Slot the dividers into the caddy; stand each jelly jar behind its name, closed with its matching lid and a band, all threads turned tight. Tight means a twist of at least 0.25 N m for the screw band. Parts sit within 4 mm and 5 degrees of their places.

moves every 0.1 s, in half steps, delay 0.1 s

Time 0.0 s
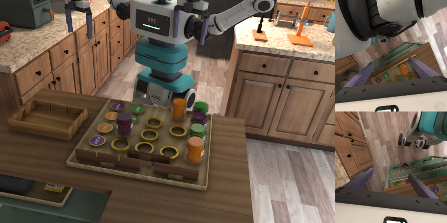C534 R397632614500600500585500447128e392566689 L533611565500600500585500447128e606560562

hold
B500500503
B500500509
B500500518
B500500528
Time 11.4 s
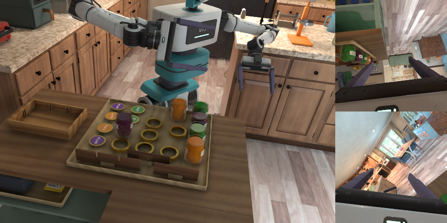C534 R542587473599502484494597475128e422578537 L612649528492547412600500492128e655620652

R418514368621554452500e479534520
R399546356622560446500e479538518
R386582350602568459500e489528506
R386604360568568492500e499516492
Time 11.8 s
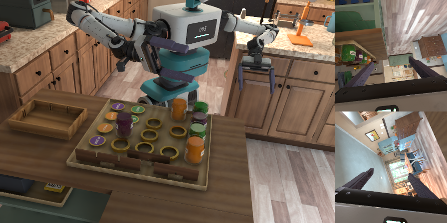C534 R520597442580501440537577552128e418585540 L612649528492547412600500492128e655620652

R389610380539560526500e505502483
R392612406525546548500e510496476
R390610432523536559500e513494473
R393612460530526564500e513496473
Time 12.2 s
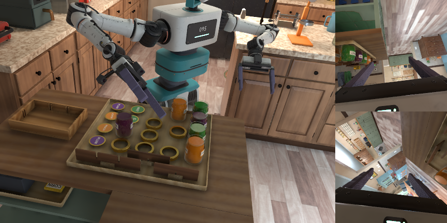C534 R495622421547538420536574556128e420584535 L612649528493547412600500492128e655620652

R398608484534518563500e513498471
R402604511539510560500e515498471
R409598535546504555500e513500473
R421590557552496550500
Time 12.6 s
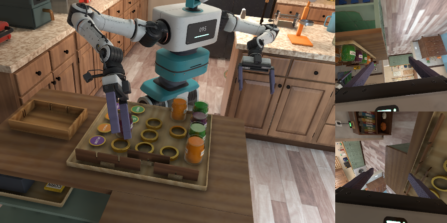C534 R473645423515575435510564576128e423584529 L612649528493547412600500492128e655620652

R432580573556490543500
R440566584557486533500
R447552581554488521500e508524474
R457536554544498508500e502546475
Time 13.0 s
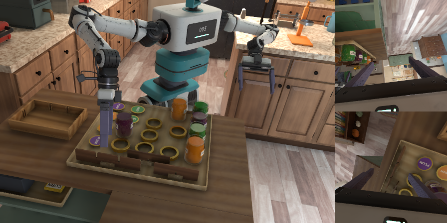C534 R459660440499596473490527596128e425586524 L612649528493547412600500492128e655620652

R473524519526508499500e502554475
R485516497513512496500e502550479
R494510487507514495500e506542479
R498508486508512497500e510536478
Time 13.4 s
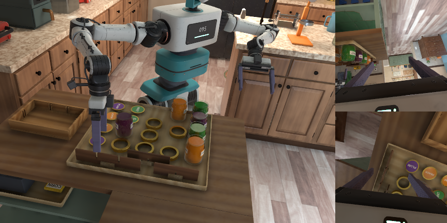C534 R455664442500599487498513599128e426597519 L612649528492547412600500492128e655620652

R502506487508510497500e512534477
R506504487506510497500e514530475
R508500486506508499500e516524477
R510496488506506499500e516518475
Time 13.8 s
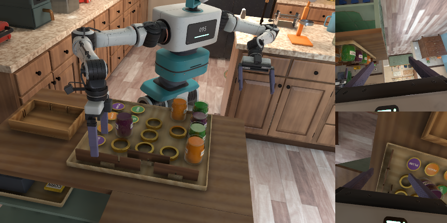C534 R457665439502600493505507600128e429603514 L612649528493547412600500492128e655620652

R510492488504506499500e517512479
R510488488504506501500e518510478
R510488490504506501500
R510486490504504499500
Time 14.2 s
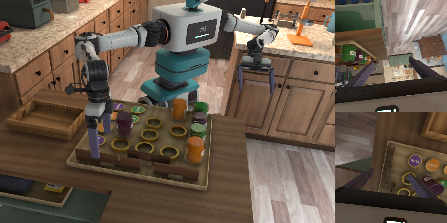C534 R459663436502600496510503599128e433606509 L612650528493547412600500492128e655620652

R508484490502504502500
R506484491502504502500
R509484492502504502500e516496485
R507484493e514492487 Le502496500
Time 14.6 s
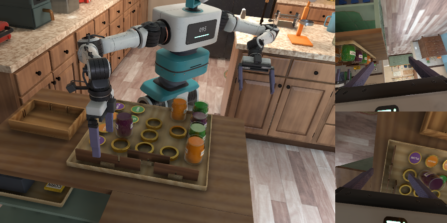C534 R461659434501600499513501599128e437606506 L612649528493547412600500492128e655620652

R505484495502502502500e514494489
R505484495e512498490
R503488495500502502500e511496492
R502488498e508496497
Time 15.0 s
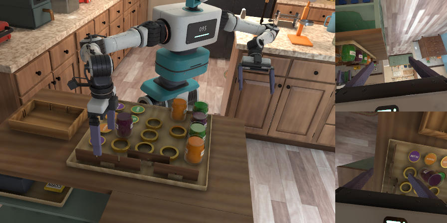C534 R462656433500600500515500599128e440605503 L612649528493547412600500492128e655620652

R502490498500502500500e508496497
R502494498e508498497
Re504496497
R500498500
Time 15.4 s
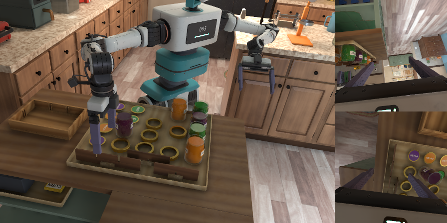C534 R462654433500600500515500599128e441605503 L612650528493547412600500492128e655620652

hold
hold
R500500500500500502460
R500500500500500502460
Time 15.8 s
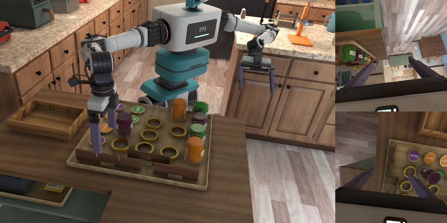C534 R462654433500600500515500599128e441604503 L612649528493547412600500492128e655620652

R500500500500500500460
R500500500500500498460
R500500500500500500460
R500500500500500500460
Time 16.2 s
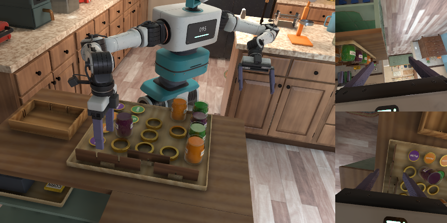C534 R462654433500600500515500599066e441604503 L612649528493547412600500492128e655620652

R500500500500500500460
R500500500500500500474
hold
hold
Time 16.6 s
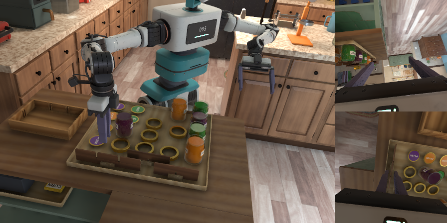C534 R462654433500600500515500599021e441604503 L612649528493547412600500492128e655620652

hold
R500514502
R502532502
R503558504500502500500
R505582505
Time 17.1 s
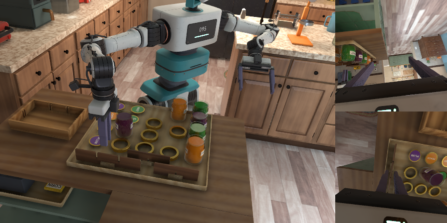C534 R463661433500600500516500599021e439606504 L612649528493547412600500492128e655620652

R505580503
R502564502
R502546502500500500500
R500534500500500500480
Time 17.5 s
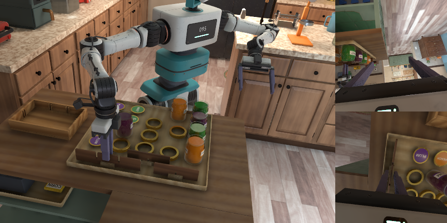C534 R463676434499600500516500599021e438607505 L612649528493547412600500492128e655620652

R500520500
R500508500
hold
hold
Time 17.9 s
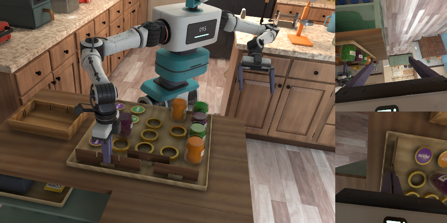C534 R463679434500600500516500599004e438608505 L612649528493547412600500492128e655620652

R500500500
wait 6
R498478500
R496454503
R488430512
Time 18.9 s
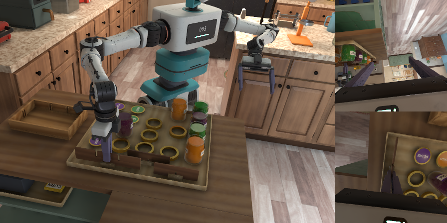C534 R463674434500600500516500599004e438607505 L612649528493547412600500492128e655620652

R472422523498500500500
R441446545496500501500
R416480566496502501500e433508577 Le500500500
R404500576496502501500
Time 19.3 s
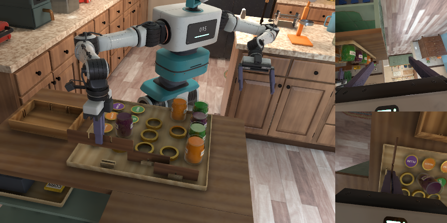C534 R451662444499600496517504599004e427606516 L612649528492547412600500492128e655620652

R402506578496500501500
R402506578494500501500
R402506578494502501500e457514603
R402506578494502501500e467516601
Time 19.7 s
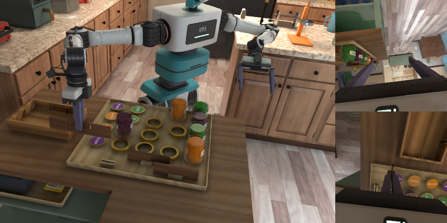C534 R429664461498600491517509598004e415609540 L612649528492547412600500492128e655620652

R402508578494502501500e477514598
R400506579494502503500e485514598
R402506578494500503500e492508593
R406506574494500501500e499510584
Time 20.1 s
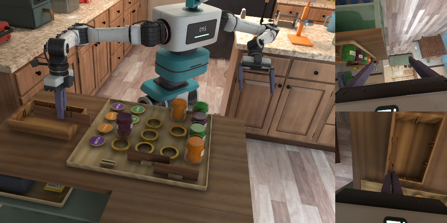C534 R407665479497599486518514597004e412612562 L612649528492547412600500492128e655620652

R413504568496502501500e503508573
R436504550496502501500e505508548
R461502531498500502500
R480502516
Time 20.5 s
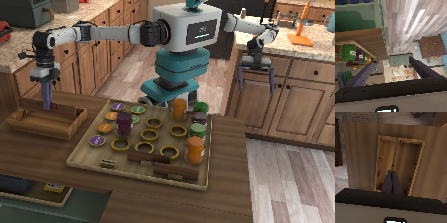C534 R393666491497598483518517597004e412614574 L612649528493547412600500492128e655619652

hold
hold
hold
R504500499
R506504501499500496500
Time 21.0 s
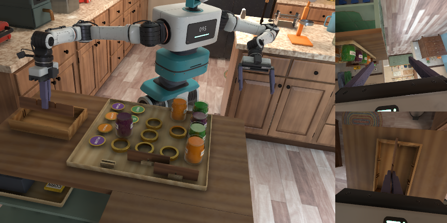C534 R392666492496599483518517597004e412614574 L612649528493547412600500492128e655620652

R509506503
R509506504499500496500
R507508503
R502508502
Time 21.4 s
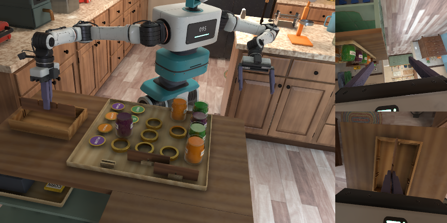C534 R393668492499599483519517597004e413615575 L612649528493547412600500492128e655620652

R500508502
R498506502
R494504501
R494502501
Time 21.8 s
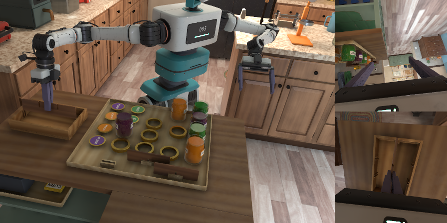C534 R393669492499599483519517597004e413615576 L612649528493547412600500492128e655620652

R496504501500500502500
R498504500501500504500
R500506500501500504500
R500506500
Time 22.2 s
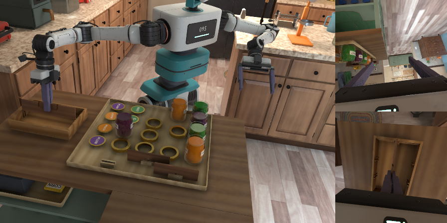C534 R393670492497599483518517597004e413615576 L612649528493547412600500492128e655620652

R501504504
hold
R501504506
R501504504502500500500
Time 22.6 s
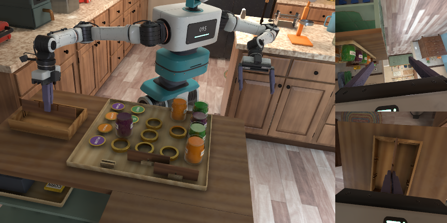C534 R393670493496598483518518597004e413616577 L612649528493547412600500492128e655620652

R500504502510500498500
R500502500516500497500
R499504496520500496500
R499504496520500496500
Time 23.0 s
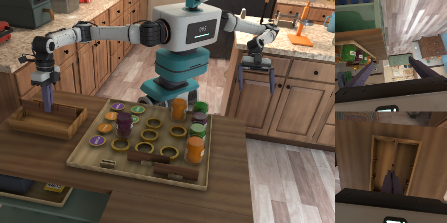C534 R393671493498600491519509598004e412613570 L612649528493547412600500492128e655620652

R501506496514500498500
R500508498
R498510500
R500510500
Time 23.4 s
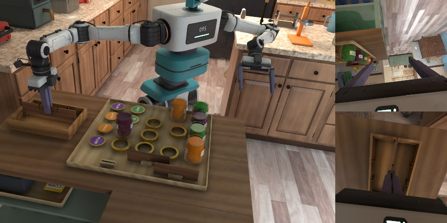C534 R393673493500600500519500598004e411612565 L612649528493547412600500492128e655620652

R500512500
R500512500
R500510500
R500510500
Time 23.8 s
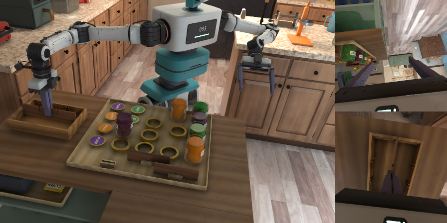C534 R393675493500600500519500598004e412612566 L612649528493547412600500492128e655620652

R500510500
R500510500
R500510500
R500510500
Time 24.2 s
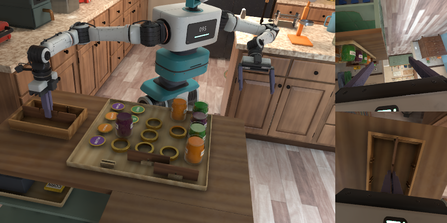C534 R393678493500600500519500598004e412613566 L612649528493547412600500492128e655620652

R500506500
hold
hold
R500502500502500500514
hold
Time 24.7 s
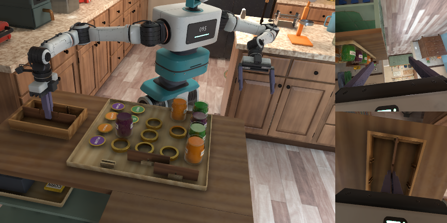C534 R393679493500600500519500598004e412613565 L612649528493547412600500492128e655620652

R500500500
hold
hold
hold
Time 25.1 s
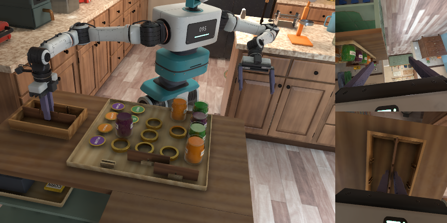C534 R393679493500600500519500598018e412613565 L612649528493547412600500492128e655620652

hold
R500482500
R504462497500500500503
R517446491e499488496
R536442483e500490486
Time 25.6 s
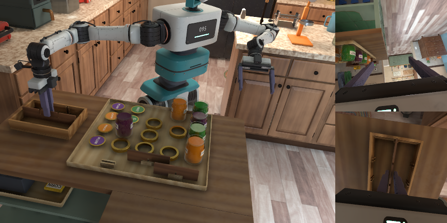C534 R394671492500600500519500598018e411611565 L612650528493547412600500492128e655620652

R567460468
R592486455
R603498451
R605498449
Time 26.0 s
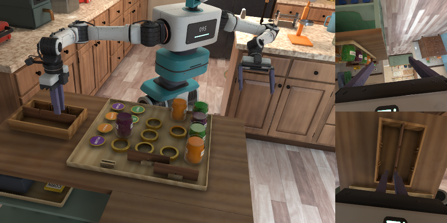C534 R413666483499600500519500598021e412609557 L612649528493547412600500492128e655620652

R607498450e509502437
R607498450500498498500e513504435
R605498449e516498432
R605498449e523494425
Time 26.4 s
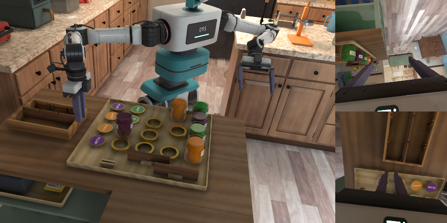C534 R436665471500600500518500598021e414609542 L612649528493547412600500492128e655620652

R607498448e529496422
R607498448
R605498451
R605498451
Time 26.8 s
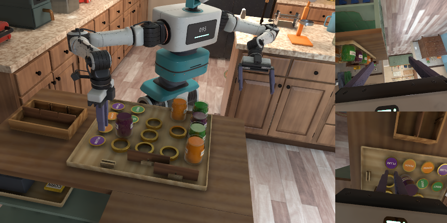C534 R460665460500600500518500598021e422607524 L612649528493547412600500492128e655620652

R605498449500498500500
R607498448
R607498450498498498500
R603498451
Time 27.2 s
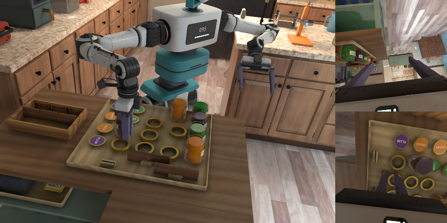C534 R484664448500600501517499599021e437606506 L612649528493547412600500492128e655620652

R599498452e579492441
R590498456e579490451
R565498468e561492465
R539498481
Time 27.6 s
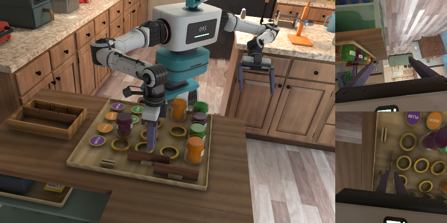C534 R503664439500600501516499599021e454605494 L612650528493547412600500492128e655620652

R517498491
R504500497
hold
hold
R496520499
